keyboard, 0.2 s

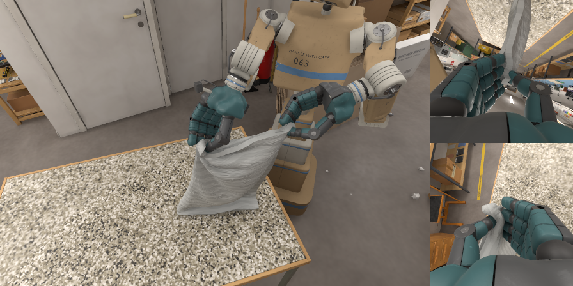R -39 552 507, -45 77 -45, -45 24 86, 3, tips 0 -18 178, 43 11 183, 14 11 183, -14 11 183, -43 11 183. L 213 524 555, -86 51 -8, 31 39 -87, 2, tips 0 24 180, 43 -3 183, 14 -3 183, -14 -3 183, -43 -3 183. Camera 1049, -2 74 68, 100 3 0

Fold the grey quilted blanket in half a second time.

R> d2 r42 s6 k4 e2 j2 x3 L> d2 r42 s6 k7 j1 x2
